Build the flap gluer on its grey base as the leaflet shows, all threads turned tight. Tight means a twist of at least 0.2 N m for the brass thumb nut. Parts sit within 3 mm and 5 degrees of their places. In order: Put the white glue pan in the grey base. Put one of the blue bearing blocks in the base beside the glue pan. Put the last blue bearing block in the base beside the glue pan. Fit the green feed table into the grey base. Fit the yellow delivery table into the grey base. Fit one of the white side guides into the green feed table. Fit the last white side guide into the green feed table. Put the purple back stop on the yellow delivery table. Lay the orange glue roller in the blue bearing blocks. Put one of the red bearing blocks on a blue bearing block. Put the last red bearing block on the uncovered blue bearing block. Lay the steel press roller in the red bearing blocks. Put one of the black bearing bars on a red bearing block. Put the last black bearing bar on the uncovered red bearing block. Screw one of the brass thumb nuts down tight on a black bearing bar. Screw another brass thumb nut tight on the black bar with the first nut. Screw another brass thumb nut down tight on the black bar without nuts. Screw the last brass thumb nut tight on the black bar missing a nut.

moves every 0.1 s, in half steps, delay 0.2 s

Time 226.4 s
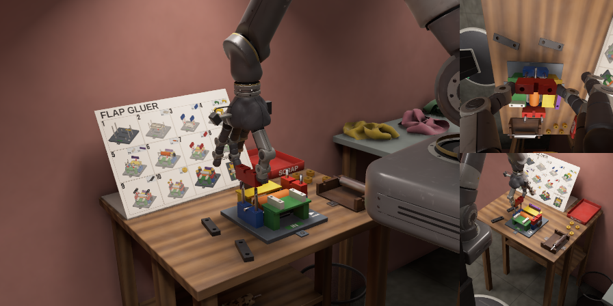C519 R507598516499600502445498584074t500450676i530595677m500547678r470600675e553457464

hold
R499498498
R497498499
hold
hold
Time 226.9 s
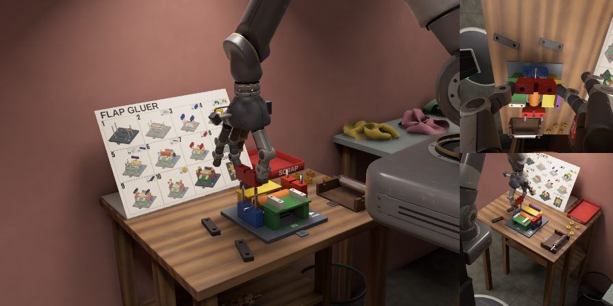C519 R507598516499600502445498584074t500450676i530594677m500547678r470600675e553457464

hold
R502502499
R502506499
R503512501
R500516500
R500510500
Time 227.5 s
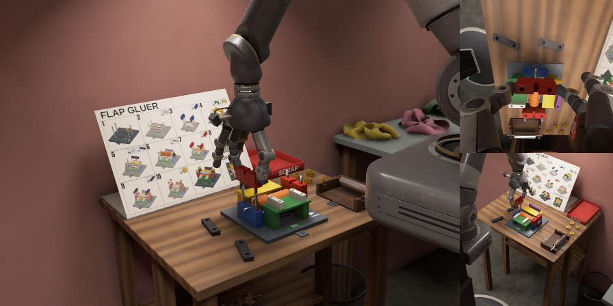C519 R507600516499600502445498584074t500450676i530594677m500547678r470600675e552458465

hold
R502500499
hold
R500502500
R500518500
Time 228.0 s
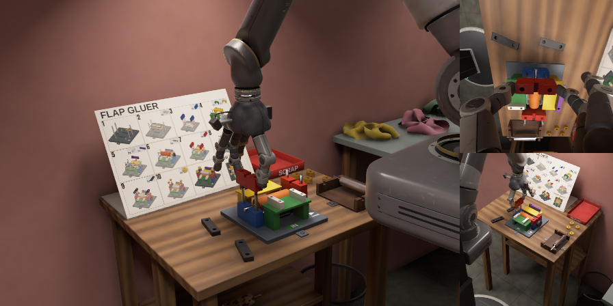C519 R507601516499600502445498584074t500450676i530594677m500547678r470600675e552458466

R500536500
R500548500
R500550500
R500538500
R500524500
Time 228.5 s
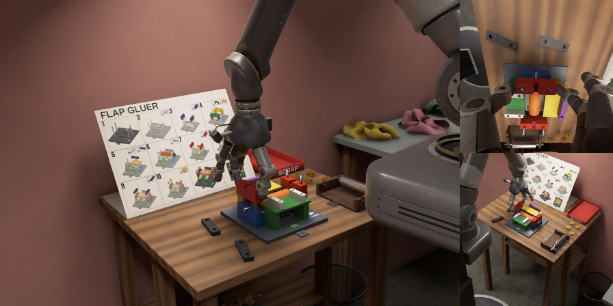C519 R507611516499600502445498584074t500450676i530594677m500547678r470600675e548463470

R500512500
hold
hold
hold
Rt500508500m500488499
R500498500t500501500m500499500
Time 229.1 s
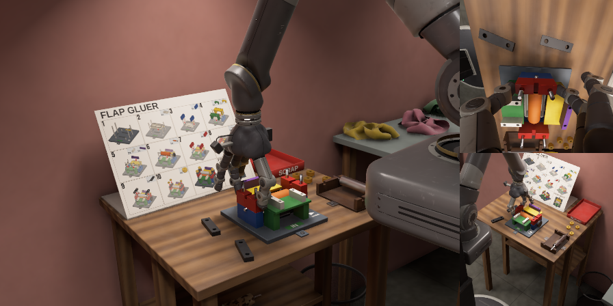C519 R507614516499600502445498584077t500449676i530594677m500548678r470599675e546465471

Rt500498500m500501500
R500498500t500497500m500502500
R500496500t500496500m500503500
R500492500t500492500i500509496m500508500r500507496
R500472500t500489500i500517491m500512500r500514491
R500452500t500491500i500517490r500519487
R502444499i500514491r500516488
R502450499t500498500i500512491r500511491
